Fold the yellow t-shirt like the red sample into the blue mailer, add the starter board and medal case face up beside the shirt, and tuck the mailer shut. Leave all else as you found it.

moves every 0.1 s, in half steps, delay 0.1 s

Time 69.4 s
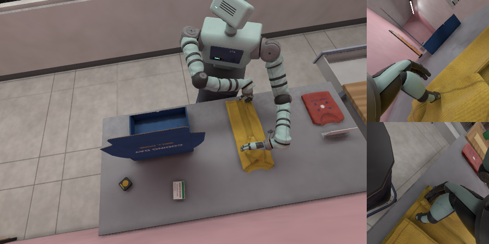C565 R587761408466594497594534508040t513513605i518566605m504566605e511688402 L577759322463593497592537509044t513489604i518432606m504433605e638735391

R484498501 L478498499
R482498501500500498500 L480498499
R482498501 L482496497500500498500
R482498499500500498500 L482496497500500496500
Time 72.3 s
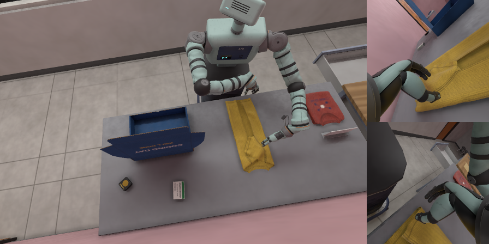C565 R599751418487599496594514530040t513513605i518566605m504566605e513688390 L611750331485598492587517546044t513489604i518432606m504433605e658728407

B493506545
B495504530
B498502514
hold
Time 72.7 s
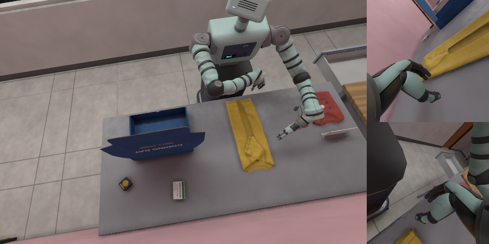C565 R609751425487599494590514541040t513513605i518566605m504566605e529688386 L631750340486598490581518556044t513489604i518432606m504433605e671728423

hold
hold
hold
hold
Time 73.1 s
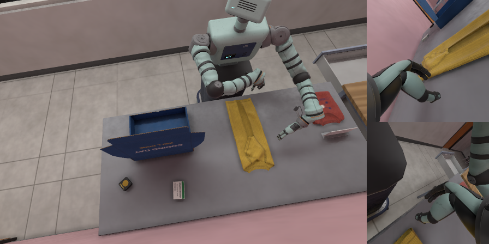C565 R609751424488599494590514542040t513513605i518566605m504566605e530688386 L631750339486599490581517556044t513489604i518432606m504433605e671728424

hold
hold
R490496498500506498500t500499500m500501500 L494496510500498500500t500499500i500501500m500501500
R484494495500512498500 L491494522500494498500
